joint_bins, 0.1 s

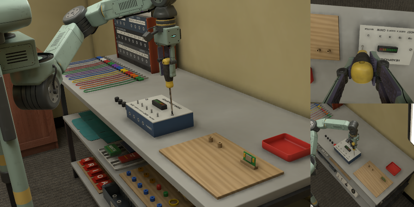R joints -49 113 70 105 62 101 116, 650 -74 223, 0 0 -100, -1 100 0, 30. Torso joints 610. Base. Camera -8 -1182 576, 44 83 -34, 86 -50 -8

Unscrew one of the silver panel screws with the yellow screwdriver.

127 130 129 128 127 127 87 40 128 128 128 128
